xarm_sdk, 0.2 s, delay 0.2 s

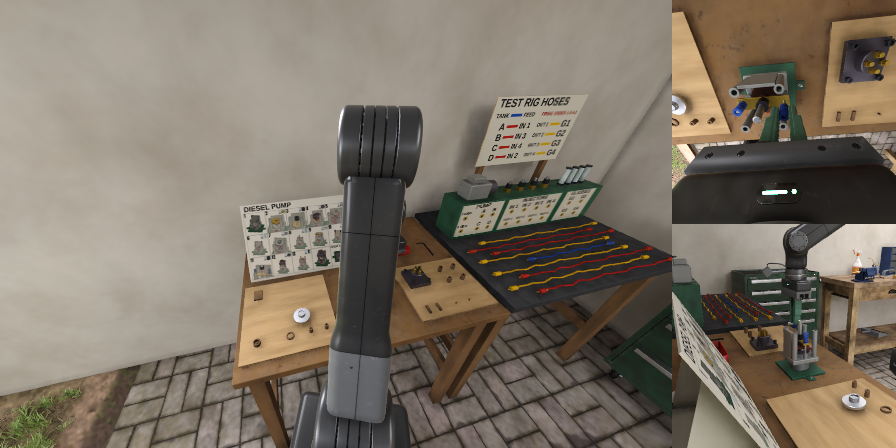R 503 -72 150, 0 0 -100, 37 -93 0, 13. Base. Camera -80 11 700, 83 11 -55, 13 -99 0
arm.set_servo_cartesian([503.5, -72.3, 149.7, -179.9, 0.0, 21.6])
arm.set_gripper_position(99)
base.move(0.0, 0.0, 0.0)

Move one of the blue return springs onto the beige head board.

arm.set_servo_cartesian([503.2, -72.5, 167.7, -179.8, 0.1, 21.5])
arm.set_gripper_position(0)
base.move(-0.1, 0.1, 0.0)
